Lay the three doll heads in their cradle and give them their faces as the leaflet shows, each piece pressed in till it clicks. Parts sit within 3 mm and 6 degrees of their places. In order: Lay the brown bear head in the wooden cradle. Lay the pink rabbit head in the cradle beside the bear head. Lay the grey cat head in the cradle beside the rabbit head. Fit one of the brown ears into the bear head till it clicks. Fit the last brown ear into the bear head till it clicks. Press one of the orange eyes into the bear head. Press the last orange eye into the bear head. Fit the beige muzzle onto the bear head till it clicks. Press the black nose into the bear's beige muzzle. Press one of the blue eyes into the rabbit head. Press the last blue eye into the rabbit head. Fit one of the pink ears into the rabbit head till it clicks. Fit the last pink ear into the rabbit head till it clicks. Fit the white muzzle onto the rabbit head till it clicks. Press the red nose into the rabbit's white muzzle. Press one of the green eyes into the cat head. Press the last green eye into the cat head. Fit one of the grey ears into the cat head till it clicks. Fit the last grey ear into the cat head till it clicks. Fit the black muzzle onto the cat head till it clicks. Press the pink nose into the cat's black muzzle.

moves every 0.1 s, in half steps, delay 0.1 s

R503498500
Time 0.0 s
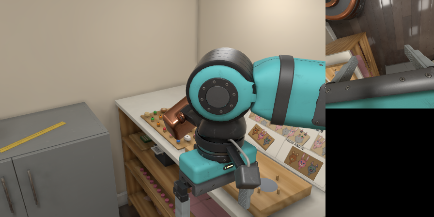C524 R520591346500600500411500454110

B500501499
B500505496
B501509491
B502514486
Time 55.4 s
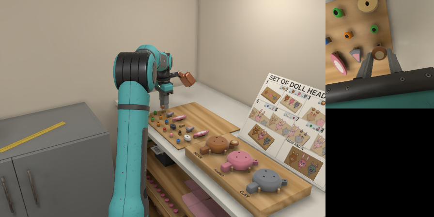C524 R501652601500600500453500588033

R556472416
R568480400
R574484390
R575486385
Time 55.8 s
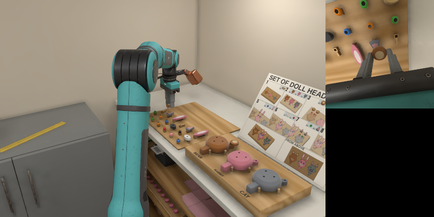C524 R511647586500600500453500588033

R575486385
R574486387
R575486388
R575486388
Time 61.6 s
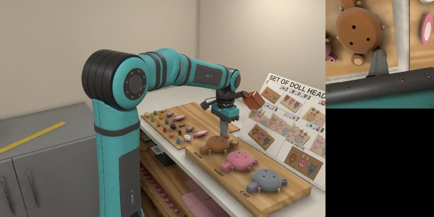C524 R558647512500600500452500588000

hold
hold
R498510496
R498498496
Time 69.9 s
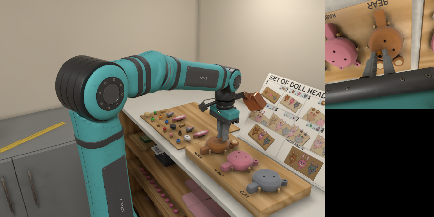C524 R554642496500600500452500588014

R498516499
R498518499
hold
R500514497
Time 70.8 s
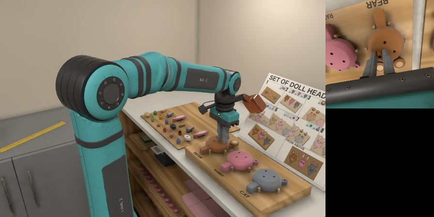C524 R554644496500600501452499588014

R500500497498500499507
hold
R498496499500500500500
hold
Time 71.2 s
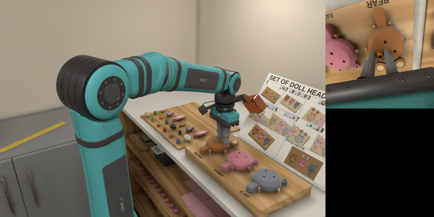C524 R554644496500600500452500588021

R498488499
R498480499
R498466499
R496462502
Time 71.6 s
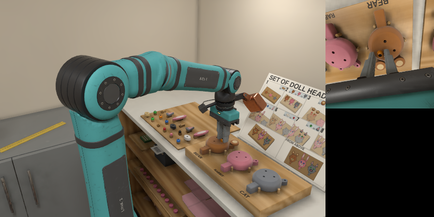C524 R554641496500600500452500588021

R482466521
R465480547500500500504
R446496575
R433508593
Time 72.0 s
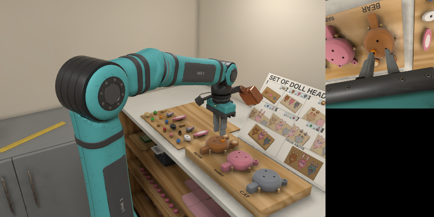C524 R549637504501600500452500588025

R425516602
R424518606
R424518606
R424516606
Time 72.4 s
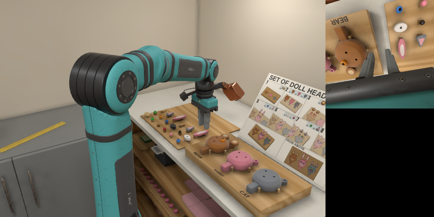C524 R536640523501600499452501588025

R424516606
R424516606
R424518606
R424518606502502501500
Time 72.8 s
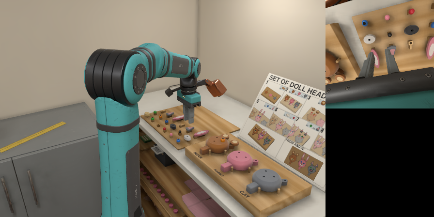C524 R523644542501600499452501588025

R424518606
R424516606
R424516606
R425516605
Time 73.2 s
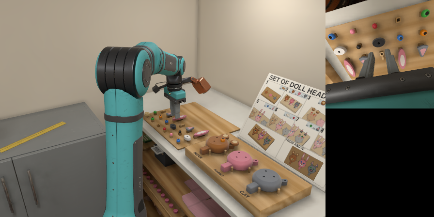C524 R509647562501600499453501588025

R427518600
R433518593
R449520572
R468518546
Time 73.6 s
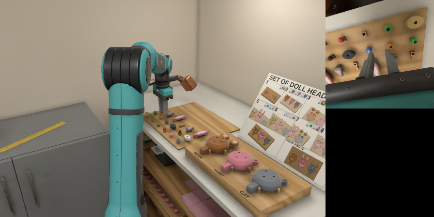C524 R497651579501600499453501588025

R483512520
hold
hold
hold
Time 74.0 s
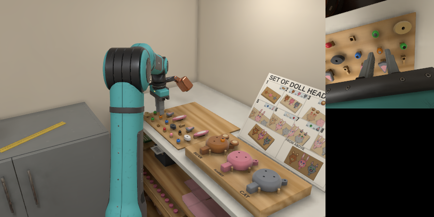C524 R495653582500600500453500588025

hold
hold
R501496498
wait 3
R500508497
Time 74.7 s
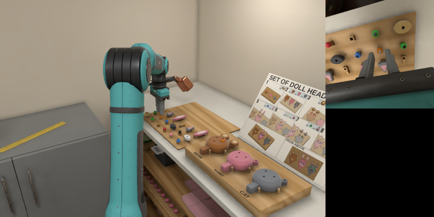C524 R496653582500600500453500588025

R500518497
R498526499
R498524499
R498514499
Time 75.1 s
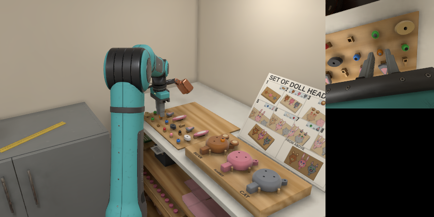C524 R496657582500600500453500588025

R500506497500502500500
hold
hold
hold
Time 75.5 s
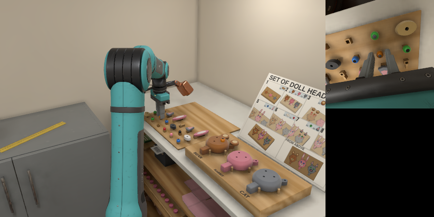C524 R496658582500600500454500589025

R497496497500500500493
hold
hold
R500496497500500500493
hold
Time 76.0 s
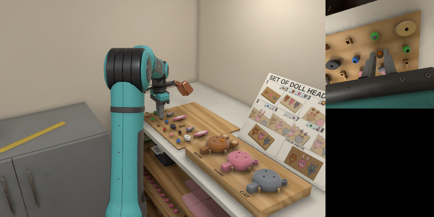C524 R496658582500600500454500589015

R500498497501500498494
R498498499
hold
R498494499500500500504
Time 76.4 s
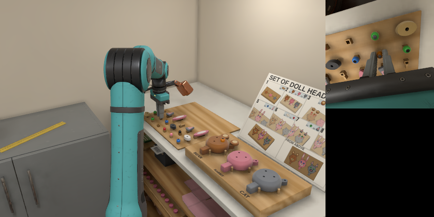C524 R496658582501600500454500589014

R500486497
R500476497
R500462497
R502452494
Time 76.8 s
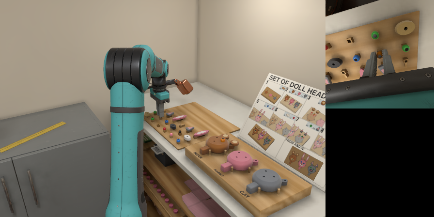C524 R496655582500600500454500589014

R517452475
R536458446
R555468418
R568472400500498500500
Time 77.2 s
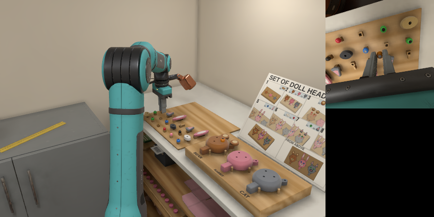C524 R501647574500600500454500589014

R574478392
R577480389
R575480388
R575478388
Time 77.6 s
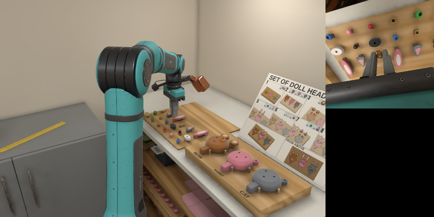C524 R515644554500600500453500588014

R574478390
R576478391
R577480389
R577480389
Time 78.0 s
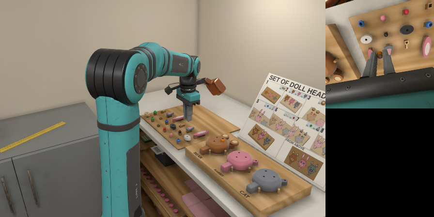C524 R529641535500600500453500588014

R575480388
R575478388498498499500
R574480392
R569482401
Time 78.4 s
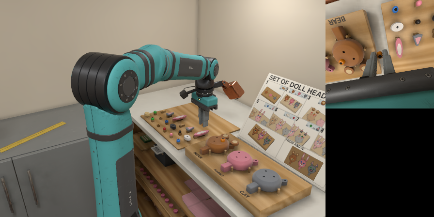C524 R543637515500600500452500588014

R553494424
R534502448
R518506473
hold
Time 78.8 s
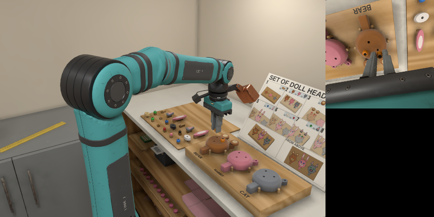C524 R550637504500600500452500588014

hold
hold
R497508497
R497518497
R497522497
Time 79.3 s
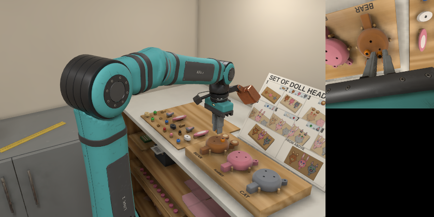C524 R550639504500600499452501588014

R498522499
R498520499
R498520499
R498516499
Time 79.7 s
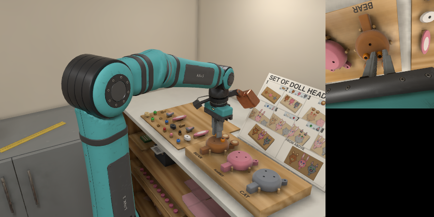C524 R550643504500600499452501588014

R500516497
hold
hold
R500506497500500500500
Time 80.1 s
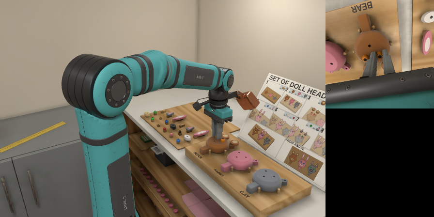C524 R550644504500600500452500588014

R500500497
R500498497
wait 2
R500498497500500500510
R500498497500500500507
hold
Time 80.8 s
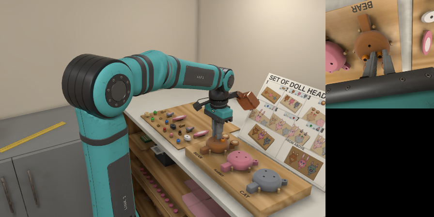C524 R550644504500600500452500588025

R498498499
R498492499
R498484499
R498474499
